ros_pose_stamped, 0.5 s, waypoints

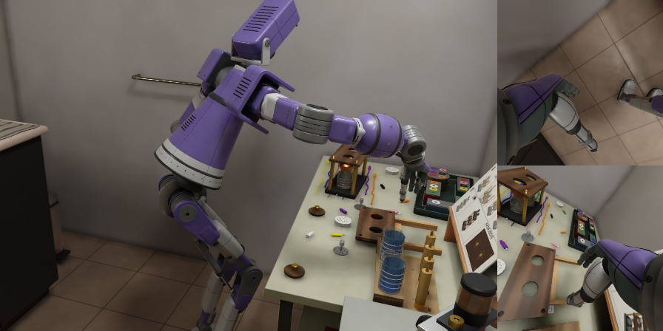R 428 -509 941, 0 0 -100, 90 44 0, 69, tips 15 5 124, 23 88 125, 6 89 125, -10 40 66. L 17 366 485, -53 -61 -59, -30 -52 80, 96, tips 15 12 123, 21 -106 124, 4 -106 125, -13 -107 122. Base. Camera -553 -1482 1512, 38 85 -37, 92 -39 5
right_pose: {position: {x: 0.4281, y: -0.5086, z: 0.9412}, orientation: {x: 0.530, y: 0.848, z: 0.001, w: 0.002}}
right_gripper: {position: 0.0691}
right_thumb: {thumb_x: 0.0146, thumb_y: 0.0045, thumb_z: 0.1244}
right_index: {index_x: 0.0234, index_y: 0.0883, index_z: 0.1254}
right_middle: {middle_x: 0.0064, middle_y: 0.0889, middle_z: 0.1255}
right_ring: {ring_x: -0.0100, ring_y: 0.0403, ring_z: 0.0659}
left_pose: {position: {x: 0.0170, y: 0.3655, z: 0.4849}, orientation: {x: 0.852, y: -0.265, z: -0.182, w: 0.412}}
left_gripper: {position: 0.0960}
left_thumb: {thumb_x: 0.0150, thumb_y: 0.0120, thumb_z: 0.1231}
left_index: {index_x: 0.0211, index_y: -0.1057, index_z: 0.1242}
left_middle: {middle_x: 0.0040, middle_y: -0.1062, middle_z: 0.1253}
left_ring: {ring_x: -0.0125, ring_y: -0.1069, ring_z: 0.1215}
base: {forward: 0.0000, left: 0.0000, turn_left: 0.000}

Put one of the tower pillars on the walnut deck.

right_pose: {position: {x: 0.3934, y: -0.6587, z: 0.9342}, orientation: {x: 0.573, y: 0.820, z: 0.001, w: 0.000}}
right_gripper: {position: 0.0696}
right_thumb: {thumb_x: 0.0147, thumb_y: 0.0039, thumb_z: 0.1244}
right_index: {index_x: 0.0235, index_y: 0.0885, index_z: 0.1254}
right_middle: {middle_x: 0.0063, middle_y: 0.0884, middle_z: 0.1255}
right_ring: {ring_x: -0.0099, ring_y: 0.0398, ring_z: 0.0654}
left_pose: {position: {x: 0.0171, y: 0.3655, z: 0.4850}, orientation: {x: 0.852, y: -0.265, z: -0.183, w: 0.412}}
